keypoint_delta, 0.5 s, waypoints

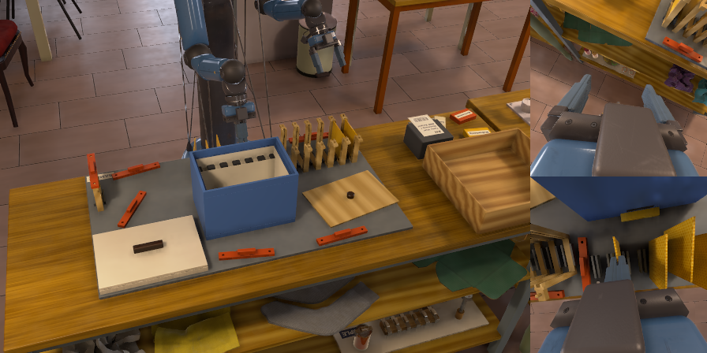R -49 1092 1444, 15 90 -41, -94 0 -33, 2. L 265 1058 1870, 34 77 -54, -85 0 -53, 94. Base. Camera 1200, 1 65 76, 100 -2 0

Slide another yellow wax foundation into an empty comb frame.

R528434507499498497491497494 L500500500
